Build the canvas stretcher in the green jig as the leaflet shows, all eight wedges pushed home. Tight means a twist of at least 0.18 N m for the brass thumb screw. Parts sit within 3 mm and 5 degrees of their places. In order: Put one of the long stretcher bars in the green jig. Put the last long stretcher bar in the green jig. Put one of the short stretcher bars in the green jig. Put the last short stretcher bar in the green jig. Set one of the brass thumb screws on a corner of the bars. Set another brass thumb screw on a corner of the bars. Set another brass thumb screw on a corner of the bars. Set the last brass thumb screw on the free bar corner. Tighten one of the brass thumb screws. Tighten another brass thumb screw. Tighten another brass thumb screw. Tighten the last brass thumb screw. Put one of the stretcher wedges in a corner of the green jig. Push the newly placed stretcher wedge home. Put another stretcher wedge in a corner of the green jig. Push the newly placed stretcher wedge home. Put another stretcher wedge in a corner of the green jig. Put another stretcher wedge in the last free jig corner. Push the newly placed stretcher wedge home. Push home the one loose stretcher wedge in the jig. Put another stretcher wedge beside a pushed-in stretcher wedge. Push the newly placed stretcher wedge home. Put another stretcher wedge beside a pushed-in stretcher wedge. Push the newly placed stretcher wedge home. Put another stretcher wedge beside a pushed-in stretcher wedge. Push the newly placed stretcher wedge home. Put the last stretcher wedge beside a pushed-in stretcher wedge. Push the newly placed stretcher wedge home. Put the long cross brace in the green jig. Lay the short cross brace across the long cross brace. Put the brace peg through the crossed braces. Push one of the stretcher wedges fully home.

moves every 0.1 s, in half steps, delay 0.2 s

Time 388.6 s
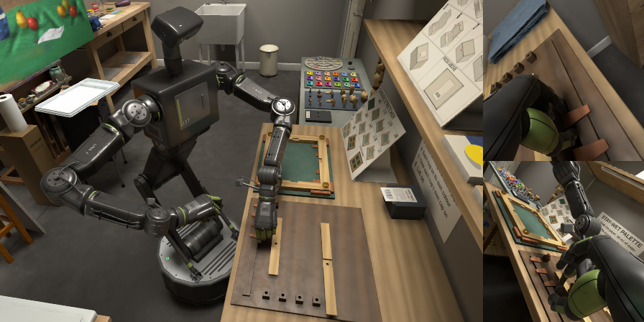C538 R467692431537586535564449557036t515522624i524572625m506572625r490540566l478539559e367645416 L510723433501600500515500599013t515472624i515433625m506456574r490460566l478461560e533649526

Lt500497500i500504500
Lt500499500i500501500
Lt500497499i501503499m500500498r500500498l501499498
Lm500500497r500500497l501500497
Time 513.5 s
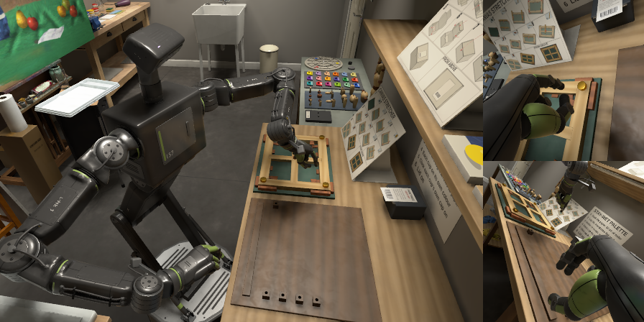C538 R470692382533586538558449564036t515522624i524572625m506572625r490540566l478539559e371645356 L549686483500600501413500451008t530448618i525391622m505459591r490467575l480466563e534626545

Lt490536496m500463509r498439520l493432519
Lm500481500l498459498
Lt498506498r500486497l500487495
Ll500493496
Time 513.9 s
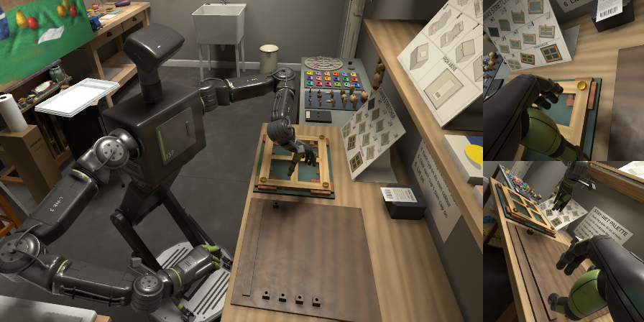C538 R470692382533586538558449564036t515522624i524572625m506572625r490540566l478539559e371645356 L549686483500600501413500451096t516510624i521394624m504400626r487399623l472402606e534626545

hold
hold
Lr500499500
hold
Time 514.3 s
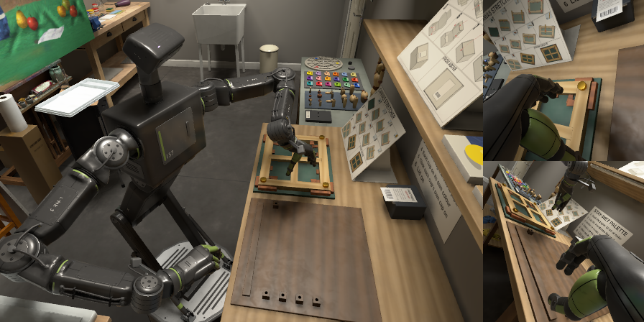C538 R470692382533586538558449564036t515522624i524572625m506572625r490540566l478539559e371645356 L549686483500600501413500451096t515512623i521394624m504394625r487394621l473399604e534626545

hold
hold
hold
hold
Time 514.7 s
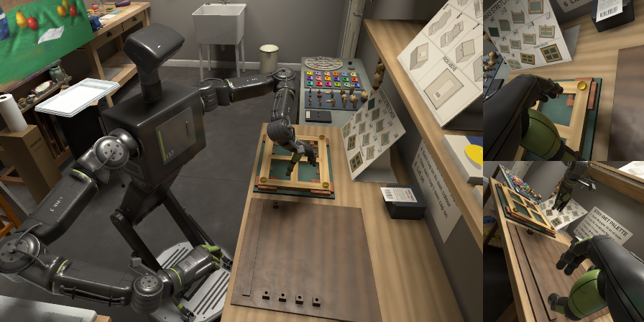C538 R470692382533586538558449564036t515522624i524572625m506572625r490540566l478539559e371645356 L549686483500600501413500451096t515512623i521394624m504394625r487393621l473399604e534626545

hold
hold
hold
hold
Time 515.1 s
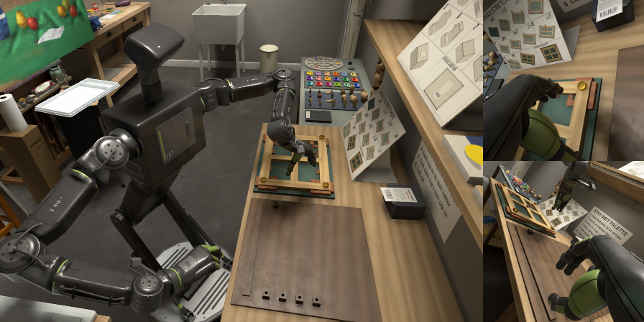C538 R470692382533586538558449564036t515522624i524572625m506572625r490540566l478539559e371645356 L549686483500600501413500451096t515512623i521394624m504394625r487393621l473399604e534626545

done
